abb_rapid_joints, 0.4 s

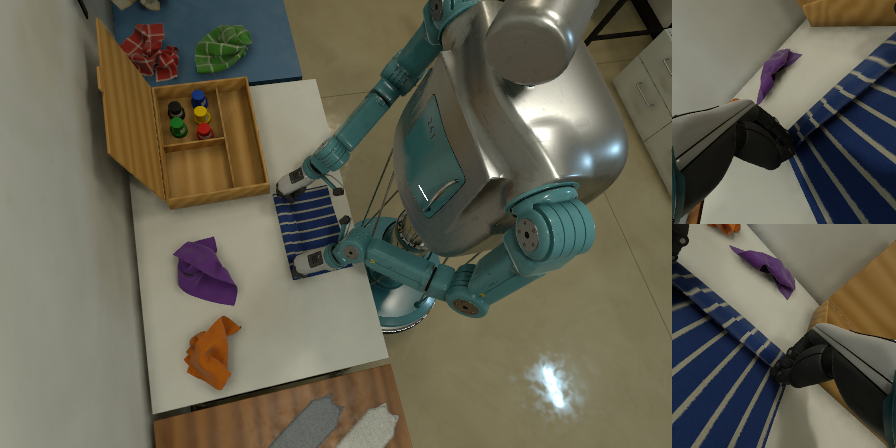R joints 2 18 -39 90 -14 -51 49, 373 -140 22, 0 0 -100, 100 1 0, 0, tips 13 42 125, 23 43 123, 5 49 125. L joints 4 8 -42 85 -22 -55 53, 375 77 22, 0 0 -100, -100 -1 0, 0, tips 16 -44 122, 21 -55 124, 4 -52 123. Torso joints 451. Base. Camera 531 404 1275, -20 -33 -92, -96 23 12
T_ROB_R: MoveAbsJ [1.6,17.5,-38.8,90.3,-14.3,-51.5,49.2], vmax, fine, tool0;
T_ROB_R: g_MoveTo 0.0;
T_ROB_R: Set_thumb [12.7,42.5,124.7];
T_ROB_R: Set_index [22.5,42.8,122.9];
T_ROB_R: Set_middle [5.0,48.9,125.4];
T_ROB_L: MoveAbsJ [3.9,8.5,-42.1,84.9,-21.6,-54.6,52.9], vmax, fine, tool0;
T_ROB_L: g_MoveTo 0.0;
T_ROB_L: Set_thumb [15.7,-43.6,121.7];
T_ROB_L: Set_index [20.5,-55.2,124.0];
T_ROB_L: Set_middle [4.0,-52.3,123.0];
Set_torso [451.2];
Set_base [0.0,0.0,0.0];

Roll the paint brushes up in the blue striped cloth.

T_ROB_R: MoveAbsJ [1.3,17.6,-38.8,90.6,-14.5,-51.6,49.3], vmax, fine, tool0;
T_ROB_R: g_MoveTo 4.1;
T_ROB_R: Set_thumb [15.6,30.5,124.7];
T_ROB_R: Set_index [22.2,62.3,126.2];
T_ROB_R: Set_middle [4.0,65.0,125.3];
T_ROB_L: MoveAbsJ [3.5,8.7,-42.0,85.3,-21.7,-54.7,53.0], vmax, fine, tool0;
T_ROB_L: g_MoveTo 11.7;
T_ROB_L: Set_thumb [15.7,-28.6,123.7];
T_ROB_L: Set_index [20.6,-65.2,125.1];
T_ROB_L: Set_middle [3.9,-66.3,125.1];
Set_base [0.0,0.1,0.0];
